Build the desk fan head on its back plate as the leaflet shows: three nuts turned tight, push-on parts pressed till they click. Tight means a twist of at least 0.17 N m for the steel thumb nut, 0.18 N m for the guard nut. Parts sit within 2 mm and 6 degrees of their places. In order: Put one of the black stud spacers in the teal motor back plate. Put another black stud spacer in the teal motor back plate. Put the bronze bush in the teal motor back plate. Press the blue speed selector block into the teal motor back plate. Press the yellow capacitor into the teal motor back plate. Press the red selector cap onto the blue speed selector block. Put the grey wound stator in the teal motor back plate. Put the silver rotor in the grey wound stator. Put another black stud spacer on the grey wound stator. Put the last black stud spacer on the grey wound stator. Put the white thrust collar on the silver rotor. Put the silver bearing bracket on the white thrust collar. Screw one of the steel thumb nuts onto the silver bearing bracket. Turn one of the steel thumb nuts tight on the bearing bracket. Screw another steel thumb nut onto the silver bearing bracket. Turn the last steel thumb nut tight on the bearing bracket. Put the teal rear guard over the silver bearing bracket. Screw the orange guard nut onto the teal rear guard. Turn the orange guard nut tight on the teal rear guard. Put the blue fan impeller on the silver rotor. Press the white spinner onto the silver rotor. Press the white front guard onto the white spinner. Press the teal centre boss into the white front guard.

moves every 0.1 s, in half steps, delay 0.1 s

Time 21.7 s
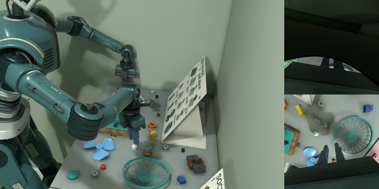C527 R507695528513599509553500415021e472630455 L494717684501600501599500483013e423635685

L501436483
L499430462500498500500
L497438438
L496454419e503484502
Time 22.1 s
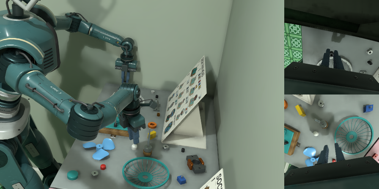C527 R507695528513599509553500415021e472630455 L494704679501600501599499484013e421631687

L497470409e515492497
L497480405e520498493
L496484404500498500500
L496486404
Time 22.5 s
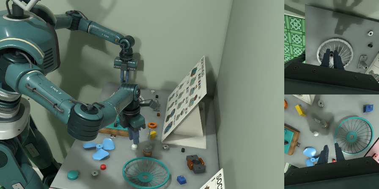C527 R507695528513599509553500415021e472629455 L493698660501600501599499484013e424630686

L496486404
L497486405
L497486405500498500500
L497486405
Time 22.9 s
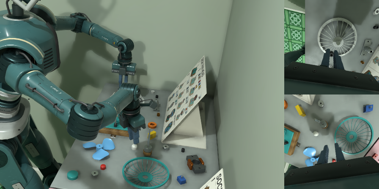C527 R507695528513599509553500415021e472630455 L491695639501600502599499485013e432632682

L497486405
L496486404
L496486404498498499500
L496488406
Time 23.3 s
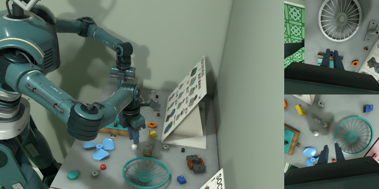C527 R507695528513599509553500415021e472630455 L491692622501600502599499485013e440634676

L496492406e553506450
L498504428
L499514452
L499514479
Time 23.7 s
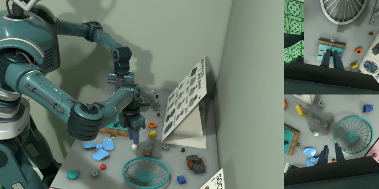C527 R507695528513599509553500415021e472629455 L490691603501600501599499486013e451636667

hold
hold
L500500500
hold
L500504497
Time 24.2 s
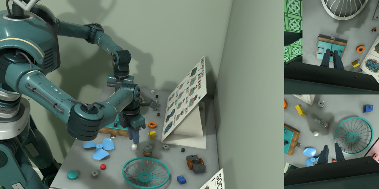C527 R507695528513599509553500415021e472630455 L490693600501600501599499486013e452637665

L501508496
L502512494
L501512496497498500500
L500512497
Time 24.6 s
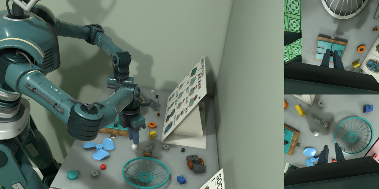C527 R507695528513599509553500415021e472630455 L490694599501600501599499486013e452638664

L500512500
L500514500
L502510501
hold
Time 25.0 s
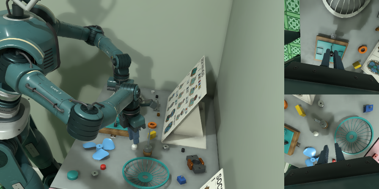C527 R507695528513599509553500415021e472630455 L490697599501600500599499487013e452639664

hold
L499500502
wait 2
L500522503
L500542503503500500500
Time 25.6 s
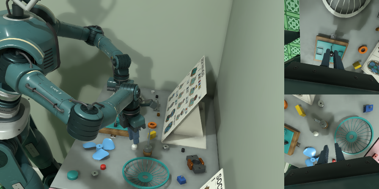C527 R507695528513599509553500415021e472630455 L490697599501600499599499487013e451639664

L500554503
L500552503
L500540503
L500528503
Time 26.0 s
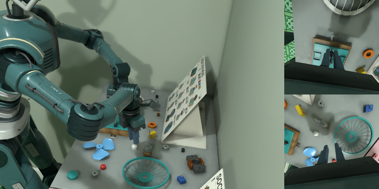C527 R507695528513599509553500415021e472629455 L490707599501600501599499487013e451643662

L500518503500502500500
L500516503
hold
hold
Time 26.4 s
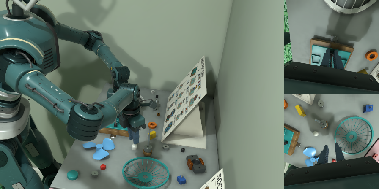C527 R507695528513599509553500415021e472629455 L490711599501600500599499486013e450645662

hold
L500502503500500500515
L500502503500500500508
hold
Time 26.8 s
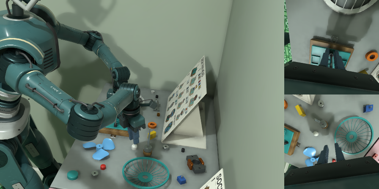C527 R507695528513599509553500415021e472630455 L490711600501600500599499486022e450645662

L500498500
hold
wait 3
L500490497
L500470497
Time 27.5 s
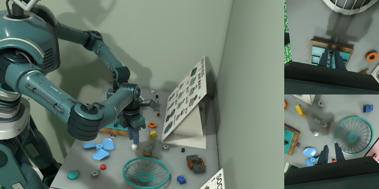C527 R507695528513599509553500415021e472629455 L490711600501600500599499486021e450645662

L500448497
L501428498
L512420504502508501500
L533422516503522500500
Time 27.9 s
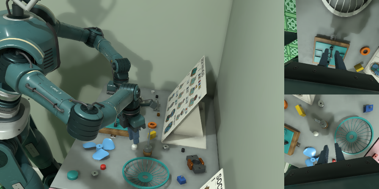C527 R507695528513599509553500415021e472630455 L490699599501600500599499486021e451641663

L558446527503538500509
L579482538504550501500
L591514542506558499500
L591532542505562496500
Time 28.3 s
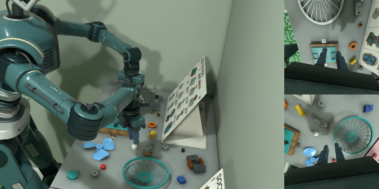C527 R507695528513599509553500415021e472630455 L506691606502600503588499453030e456634661

L591538542504562495500
L591540542504560495500
L592538541504558495500
L590540541504558495500
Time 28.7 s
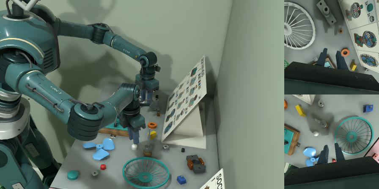C527 R507695528513599509553500415021e472629455 L523698614506600504564499423030e459634657

L574540534504550495500
L555542524502536494500
L530532513501522496500
L512516504
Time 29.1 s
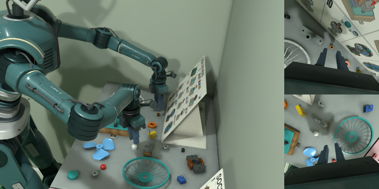C527 R507695528513599509553500415021e472629455 L537706620510599503537499407030e464636648

hold
L500502500
hold
L500512500
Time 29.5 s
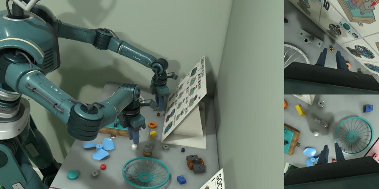C527 R507695528513599509553500415021e472629455 L538707621511599503535499406030e464637646

L501530498
L500542497
L500542500
L499530502
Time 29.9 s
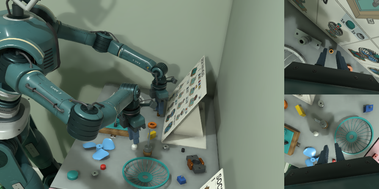C527 R507695528513599509553500415021e472630455 L538714621511599503535499406030e464640643

L500516500
hold
hold
L500500500500498500470
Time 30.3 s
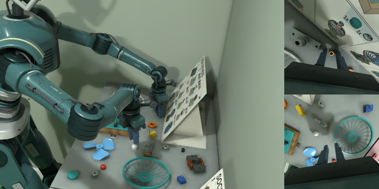C527 R507695528513599509553500415021e472629455 L538716620511599503535499406030e464641643

hold
hold
hold
hold
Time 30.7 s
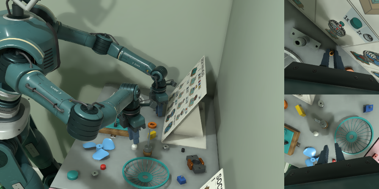C527 R507695528513599509553500415021e472630455 L538716621511599503536499407014e464641642

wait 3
L500492500
L497482498
L480466487
L458454473
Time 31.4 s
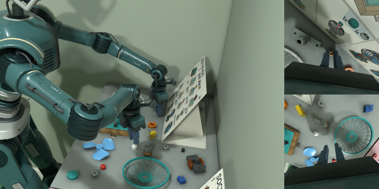C527 R507695528513599509553500415021e472630455 L538714620511599503536499407014e464640644

R500500500 L438448463
L426450456500498500500
L424454452
L422456450
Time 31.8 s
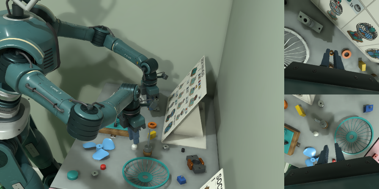C527 R507695528513599509553500415021e472630455 L524703612512599504536499407014e460636654

L422456450
L422456450499498502500
L422456450
L422460450
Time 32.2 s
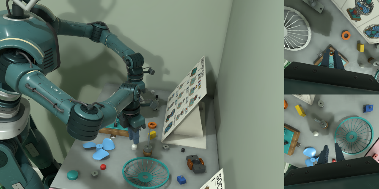C527 R507695528513599509553500415021e472630455 L505693600512599503537499407014e457632660

L422476450
L425500453499498502500
L446544466
L470576480
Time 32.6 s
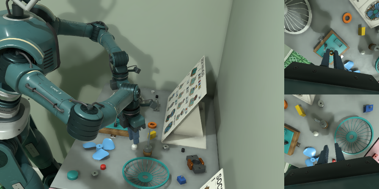C527 R507695528513599509553500415021e472630455 L491693592511599503538499407014e457634659

L487578490
L497560498500500500500
L500532500
L500512500
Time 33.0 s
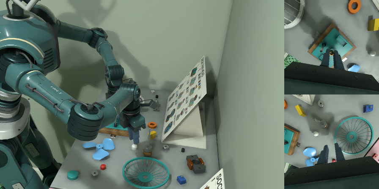C527 R507695528513599509553500415021e472630455 L489706590511599503538499407014e456641657

hold
hold
hold
L500504500
L501510498
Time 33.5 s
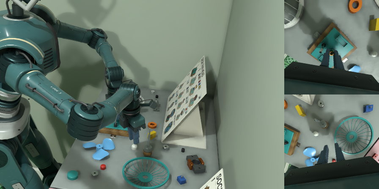C527 R507695528513599509553500415021e472630455 L489707590511599503538499407014e456641657

L500512497
L500512497
L498510499
L500510500
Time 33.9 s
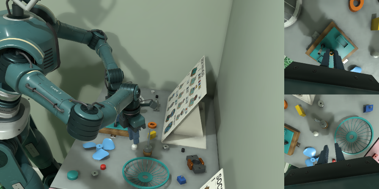C527 R507695528513599509553500415021e472630455 L489709590511599503538499407014e456642657

L500512500
hold
hold
L500500500
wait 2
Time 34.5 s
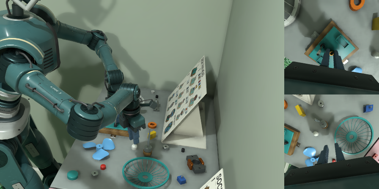C527 R507695528513599509553500415021e472630455 L489710590511599503538499407014e456642656

hold
R504500498500504500516 L500500500500500500515
R517504491500518500500 L500502500500500500508
R532508482499534502500 L500504500
R548512474498548506500
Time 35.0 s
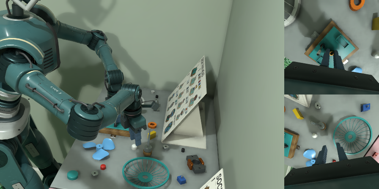C527 R509695527514599507546500411035e472630455 L489710590511599503538499407014e456642656

R559514469498560506500
R563516467498564506500
R561516466500564507500 L500500500
R561516466501566506500 L500488500
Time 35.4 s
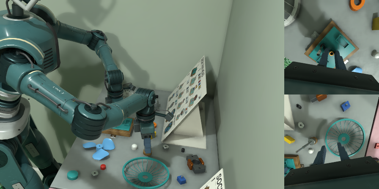C527 R521698520511599500505500400037e474631459 L489710590511599503538499407022e456642656

R561514466501566506500 L500468500
R561514466501564506500 L500444500
R560514468502564504500 L503428502
R562514469502564504500 L512420514
